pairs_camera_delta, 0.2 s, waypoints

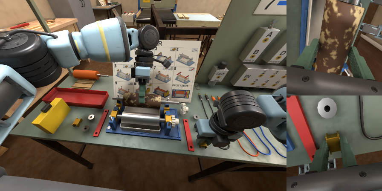R 232 177 397, 1 69 72, 100 6 -7, 22. L -2 4 420, -5 93 37, -9 37 -92, 56. Base. Head 6 46. Camera 430, 0 -70 -72

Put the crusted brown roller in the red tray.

R: position x=+0 y=+1 z=+1 rotation rx=+0.0 ry=-0.1 rz=+0.1 grip=-22 | L: position x=-14 y=-32 z=-28 rotation rx=+1.0 ry=+0.0 rz=+0.0 grip=-10 | base forward=+0 left=+0 turn_left=+0.0
